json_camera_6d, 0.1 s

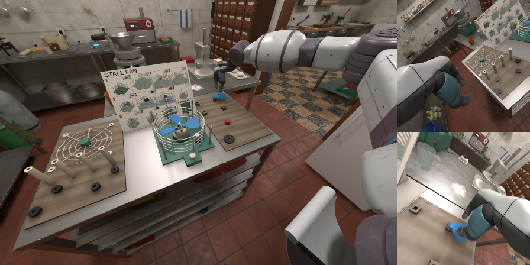R 129 -291 856, 0 71 70, -40 -64 65, 14, tips 21 34 153, 23 82 155, 9 55 93. L -620 104 198, 0 70 71, 19 70 -69, 18, tips 21 -31 153, 23 -84 155, 9 -54 93. Base. Head -33 45. Camera 497, 0 -71 -70
{"right": {"position": [0.129, -0.291, 0.856], "rotation": [-0.918, 0.283, -0.279, -0.397, -0.644, 0.654], "gripper": 0.014, "thumb": [0.021, 0.034, 0.153], "index": [0.023, 0.082, 0.155], "middle": [0.009, 0.055, 0.093]}, "left": {"position": [-0.620, 0.104, 0.198], "rotation": [0.982, -0.135, 0.129, 0.187, 0.699, -0.691], "gripper": 0.018, "thumb": [0.021, -0.031, 0.153], "index": [0.023, -0.084, 0.155], "middle": [0.009, -0.054, 0.093]}, "base": [0.000, 0.000, 0.000], "head": [-0.576, 0.780]}

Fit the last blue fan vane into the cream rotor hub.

{"right": {"position": [0.130, -0.290, 0.857], "rotation": [-0.915, 0.287, -0.284, -0.404, -0.643, 0.651], "gripper": 0.013, "thumb": [0.021, 0.034, 0.153], "index": [0.022, 0.082, 0.155], "middle": [0.008, 0.054, 0.093]}, "left": {"position": [-0.620, 0.104, 0.198], "rotation": [0.982, -0.135, 0.129, 0.187, 0.699, -0.691], "gripper": 0.018, "thumb": [0.022, -0.031, 0.153], "index": [0.023, -0.085, 0.155], "middle": [0.009, -0.054, 0.093]}, "base": [0.000, 0.000, 0.000], "head": [-0.575, 0.780]}
